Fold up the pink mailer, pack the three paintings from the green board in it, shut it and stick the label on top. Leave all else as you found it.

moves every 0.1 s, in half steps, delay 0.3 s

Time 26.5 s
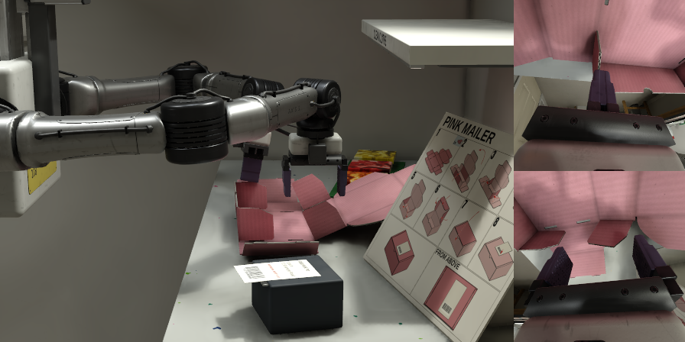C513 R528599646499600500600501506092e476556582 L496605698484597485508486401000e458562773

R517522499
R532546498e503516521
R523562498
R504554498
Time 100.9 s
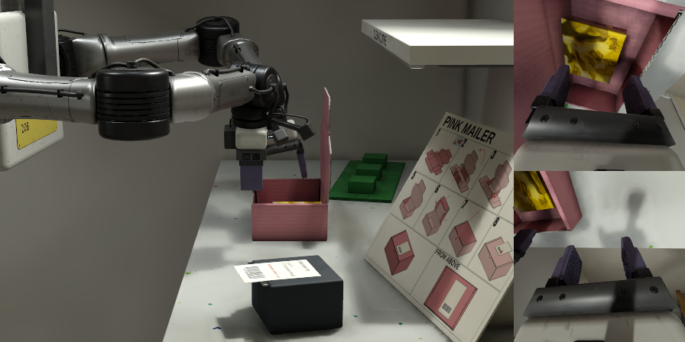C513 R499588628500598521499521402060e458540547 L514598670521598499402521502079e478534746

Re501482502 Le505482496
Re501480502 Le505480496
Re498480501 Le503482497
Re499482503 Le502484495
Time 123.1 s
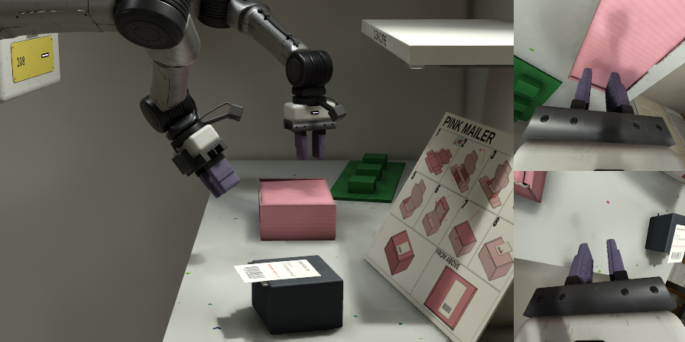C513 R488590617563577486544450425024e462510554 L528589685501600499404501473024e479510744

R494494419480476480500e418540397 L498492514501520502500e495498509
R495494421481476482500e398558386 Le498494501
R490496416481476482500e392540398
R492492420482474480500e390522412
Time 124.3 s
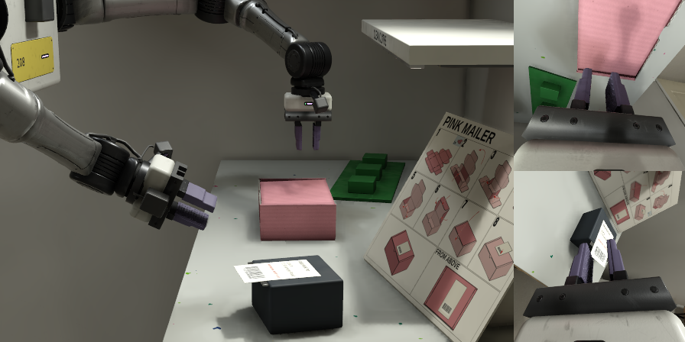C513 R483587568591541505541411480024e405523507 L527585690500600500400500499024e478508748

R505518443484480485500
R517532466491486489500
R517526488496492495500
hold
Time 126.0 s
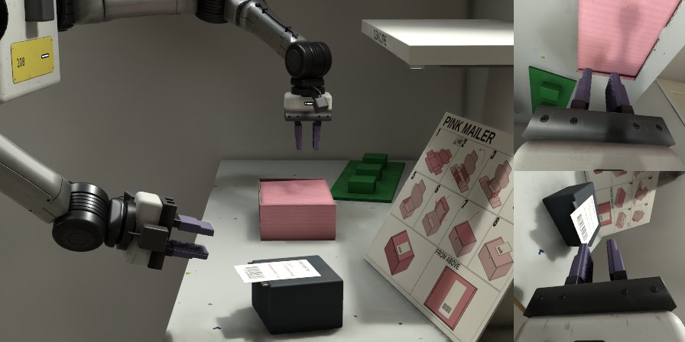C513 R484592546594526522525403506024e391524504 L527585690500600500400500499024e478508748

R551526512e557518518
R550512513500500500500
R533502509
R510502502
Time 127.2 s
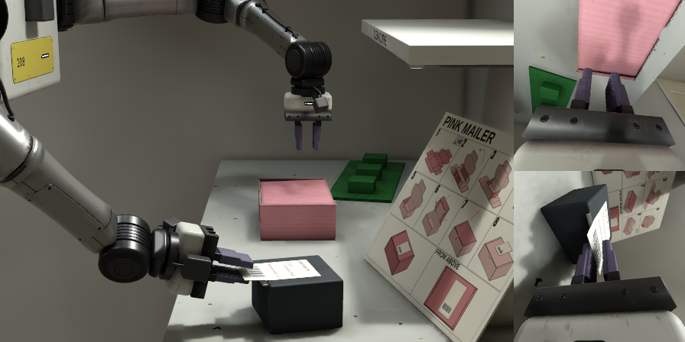C513 R498603549594525523525403506008e407532509 L527585690500600500400500499024e478508748

R501490502
R501476502
R499446503
R493422508
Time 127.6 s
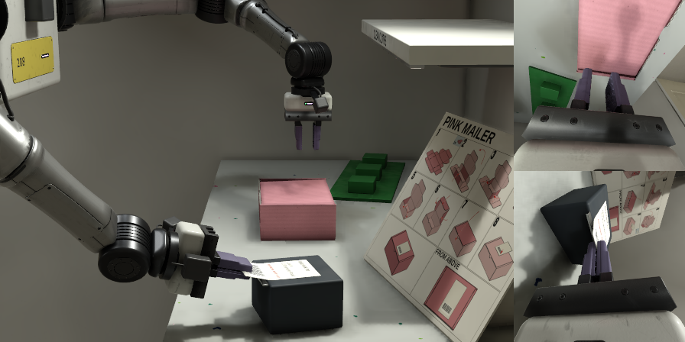C513 R498602549594525523525403506000e406531508 L527585690500600500400500499024e478508748

R494432531501502502500 L499500498
R502460563501504502500e521484503
R511484592501504502500e556498516
R515494601498506501500e574510528
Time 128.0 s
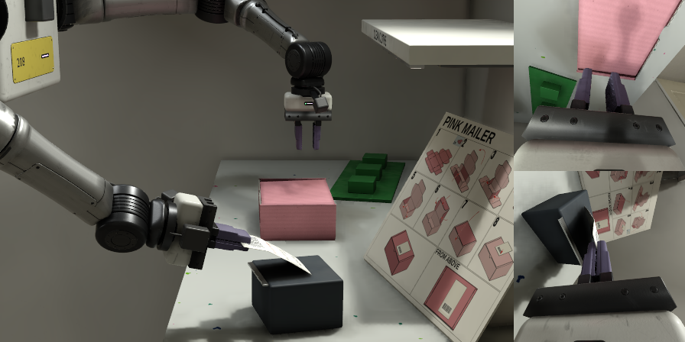C513 R497590551594525523525403506000e402527506 L527585690500600500400500499024e478508748

R514500603498506501500e582516535
R515502605501506502500e585520542
R515502605501506502500e587522551
R515502605499506503500e586524558
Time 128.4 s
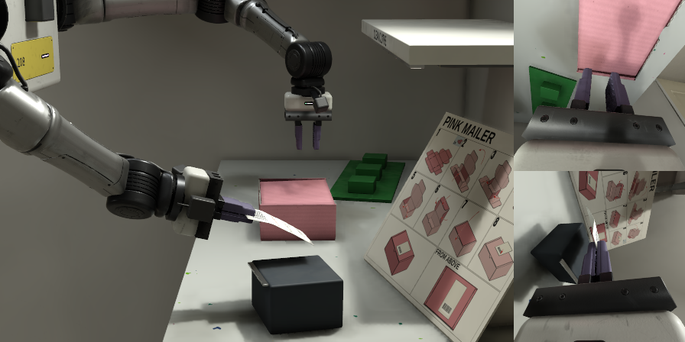C513 R499586570594527519526404506000e411526509 L527585690500600500400500499024e478508747

R515500605499506503500e581526562
R515500605501506502500e581526571
R512502604501506502500e576526575
R515502605499504503500e570528582
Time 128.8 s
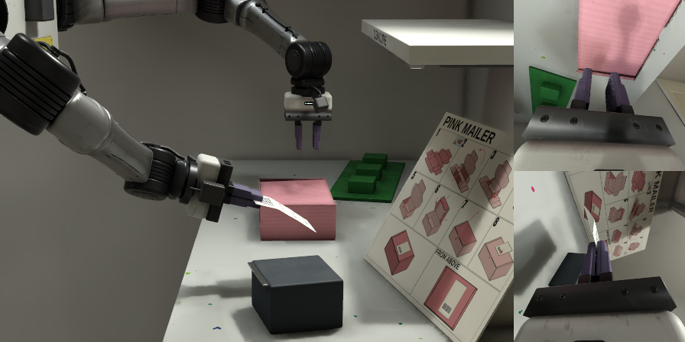C513 R503587595595529514528404504000e434532523 L527585690500600500400500499024e478508747

R514502603499504503500e563528586
R514500603501506502500e559526592
R513500606501506502500e555524596
R515500605499506503500e547524597
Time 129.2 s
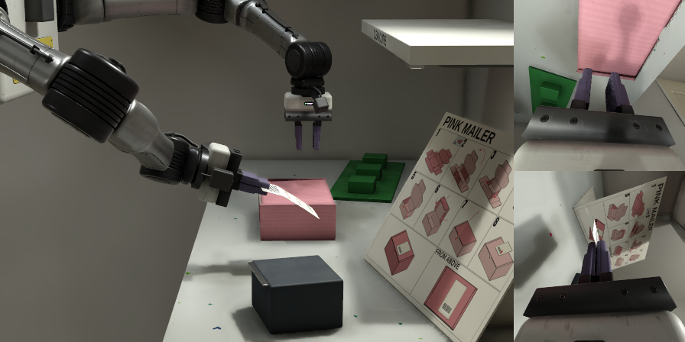C513 R506587615595530511530405504000e446536536 L527585690500600500400500499024e478508747

R515500605499506503500e539524601
R514500603501506502500e533522601
R512502604501506502500e527520602
R512502604499506503500e521516605
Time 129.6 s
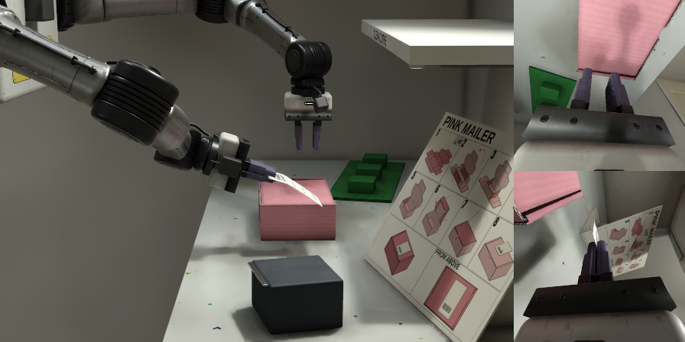C513 R509587638595532507531405502000e457542556 L527585690500600500400500499024e478508747

R512500604499504503500
R513500597501504502500
R508500560
R503500521
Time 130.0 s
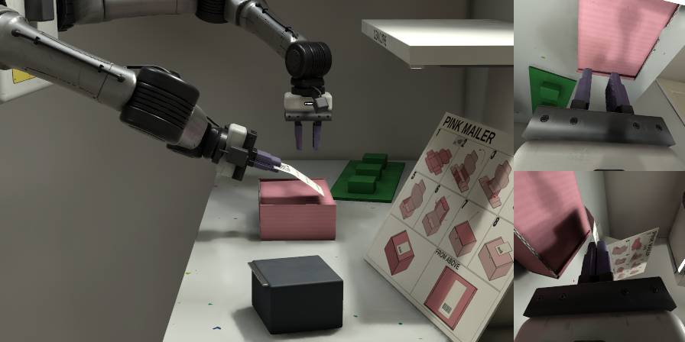C513 R512587663594533502533406501000e464547584 L527585690500600500400500499024e478508747

hold
hold
R498500501500500500500
hold
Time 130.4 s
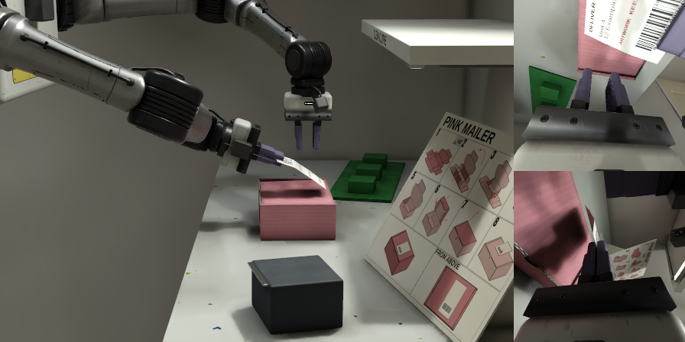C513 R514587671594534501534406500000e464548592 L527585690500600500400500499024e478508747

R497510499 L500508485
R493526499 L499520459
R488540499 L496530438
R487544500e492518506 L496534434
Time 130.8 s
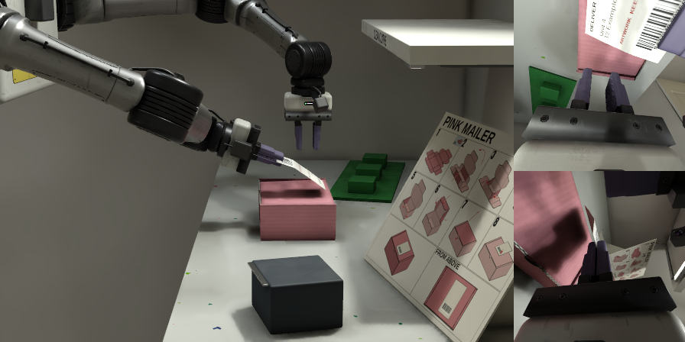C513 R513587671594534501534406500000e464548592 L527585690500600500400500499024e478508747

R487544500 L498534442
R487540501500498500500 L498536448
R491530500 L496540462
R496514500 L495544480e505524473
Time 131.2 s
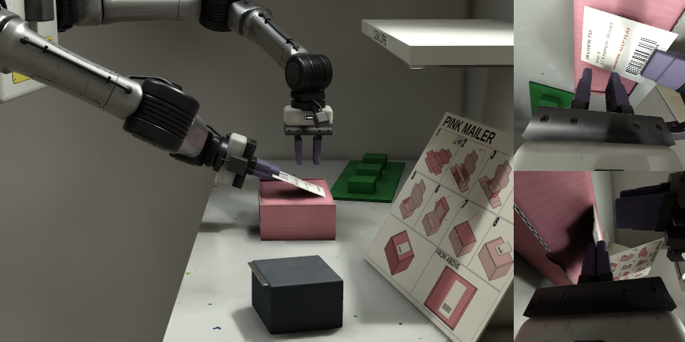C513 R511597671594534501534406500000e462553594 L527593676500600500400500499024e482514736

L498544496e503522483
L501540502
R500500500500500500512 L500528500
L500512500
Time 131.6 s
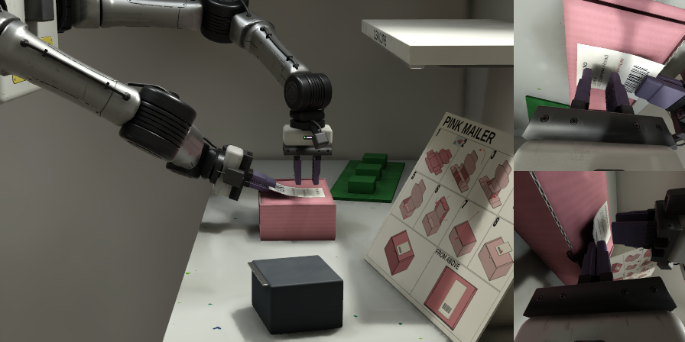C513 R510601671594534502534406501000e461556594 L526602671500600500400500499024e483519730

hold
hold
hold
hold
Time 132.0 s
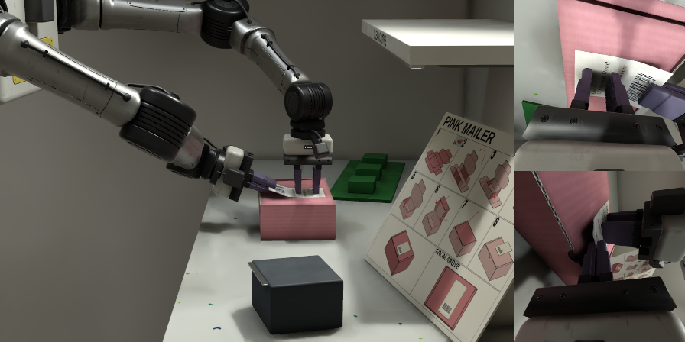C513 R510601671594534502534406500000e461556594 L526604671499600500400499499024e483521729

hold
hold
R482496499
R453488499
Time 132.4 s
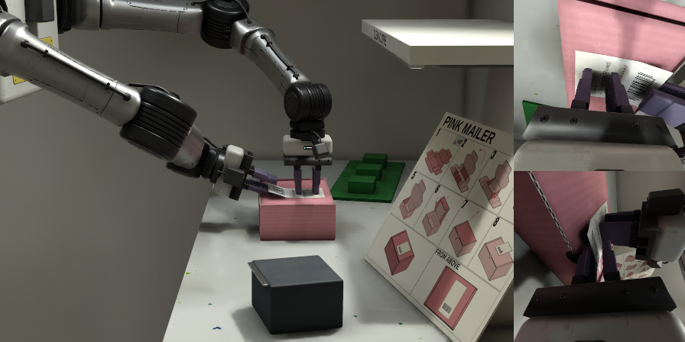C513 R510601671594534502534406500012e461556594 L526604671500600500400500499023e483521729

R439478491e500498485 L494498501500500500477
R445472475e503490472 L487480500
R456466465e503486463 L471470500
R459464464e502488462 L449476499
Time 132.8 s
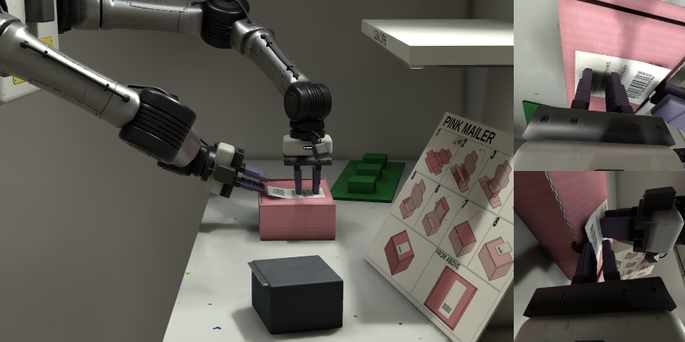C513 R503599671594534502534406500012e461556593 L526604671500600500400500499024e483521729

R467472471e500492471 L436496500
Re500496487 L441514501
R498498496 L461522500
L483528501
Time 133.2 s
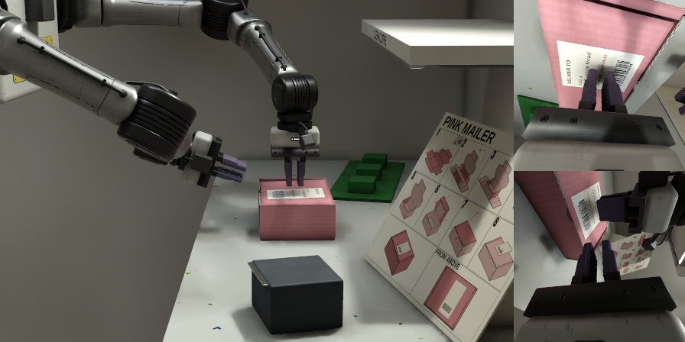C513 R493592664594534502534406500012e461554586 L518600671501600500400501499007e483516733

L497524499
hold
hold
hold
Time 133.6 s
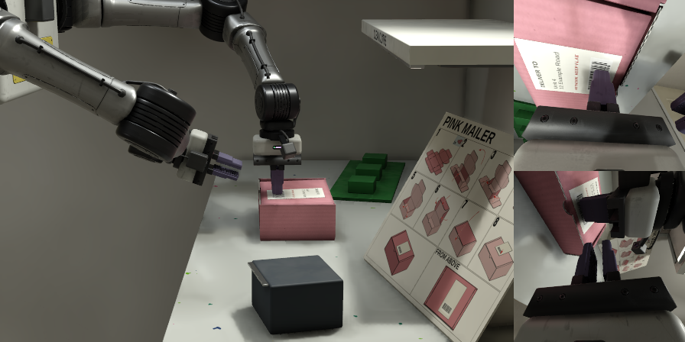C513 R492591663594534502534406501012e461554584 L511605671500600500400500499000e482518735

hold
hold
R497500499
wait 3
R501480464500500500540 L499468507500500500540
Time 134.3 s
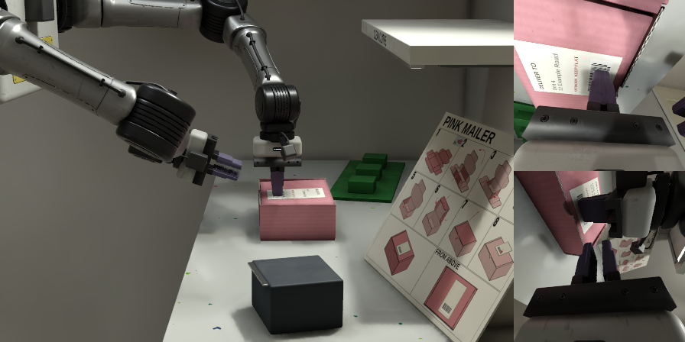C513 R492591663594534502534406500012e461554584 L511605671500600500400500499000e482518735

R502462431500500500540 L499430518500500500540
R503452415500500500540e499458415 L501414537500500500540e487442548
R503456424500500500540e496458423 L501424559501500502540e479446560
R501474453500500500539e496474453 L498430573501500502540e474454569
R500492485 L498436569500500500540e469464567
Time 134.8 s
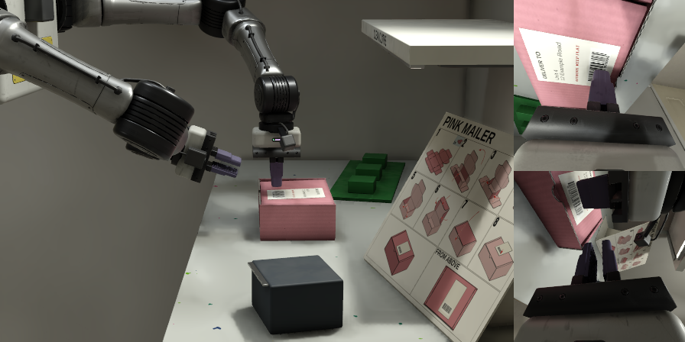C513 R492587656594534502534406501012e461551577 L511598672501600500400501499000e481514739

L498460545500500500538e479474540
R501500502 L501486517e491490515
hold
L499500498
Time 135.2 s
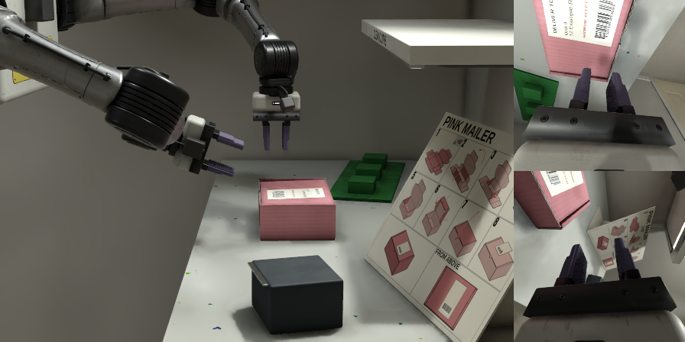C513 R492581645594534502534406501048e460545566 L511583686500600500400500499030e476504752

hold
hold
hold
hold
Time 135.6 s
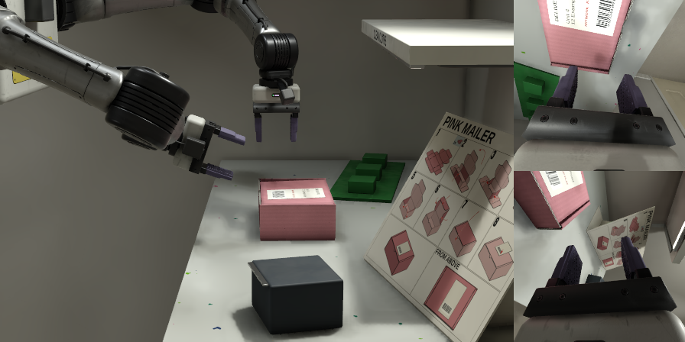C513 R492581645594534502534406501060e461545566 L511581688500600500400500499059e475503754

hold
hold
hold
hold
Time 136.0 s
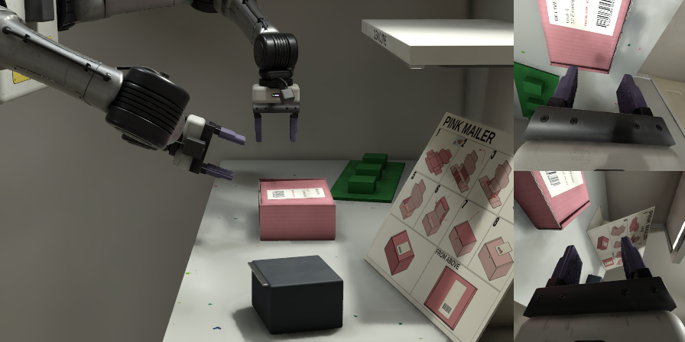C513 R492581645594534502534406501060e461545566 L511581688500600500400500498059e475503754

hold
hold
hold
hold
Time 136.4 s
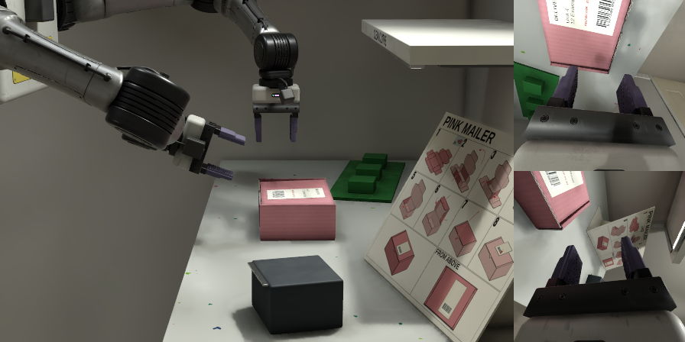C513 R492581645594534502534406501060e461545566 L511581688500600500400500498059e475503754

hold
hold
hold
hold
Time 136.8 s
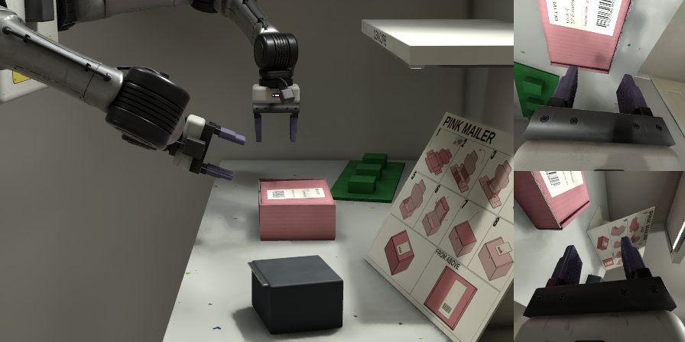C513 R492581645594534502534406501060e461545566 L511581688500600500400500498059e475503754

done
